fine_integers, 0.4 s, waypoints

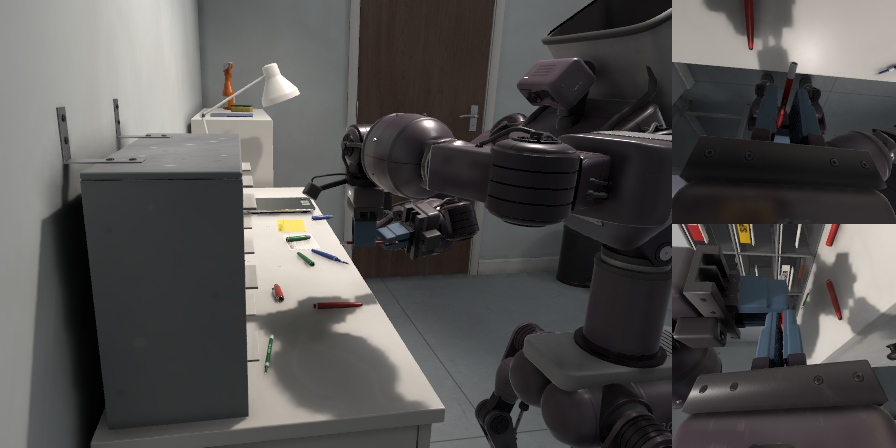R 642 64 110, 96 27 -10, -2 -26 -96, 5. L 689 74 115, 0 0 -100, -9 -100 0, 17. Camera 911 946 392, -18 -95 -27, -98 18 2
64210,6444,11030,-15651,9018,-11432,454,68856,7373,11509,-31371,1360,55,1665

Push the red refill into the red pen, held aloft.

64218,6443,11007,-15658,9016,-11422,0,70020,7744,13106,-31361,1361,67,1666
